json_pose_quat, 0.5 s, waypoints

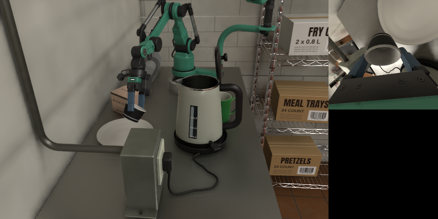R 486 27 138, 50 14 -86, -86 -6 -51, 67. Camera 1201 469 574, -80 -38 -47, -41 91 -4
{"arm": {"position": [0.486, 0.027, 0.138], "rotation": [0.228, -0.715, 0.645, -0.143], "gripper": 0.067}}

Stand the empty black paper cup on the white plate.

{"arm": {"position": [0.474, -0.013, 0.090], "rotation": [0.189, -0.687, 0.701, 0.032], "gripper": 0.066}}
